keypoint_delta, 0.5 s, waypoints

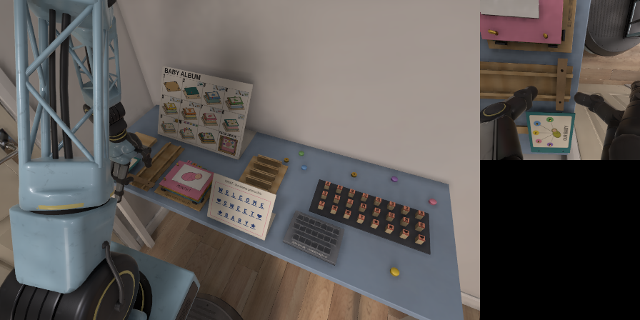R -408 682 590, 0 100 -1, -43 -1 -90, 67, tips 0 -55 176, 30 124 157, 0 35 164, -30 124 157. Base. Camera 1540, -3 73 68, 100 4 0

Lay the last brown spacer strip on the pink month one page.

R498502501486500472513501528t500520481i500500501m500487496r500500500 B500500500
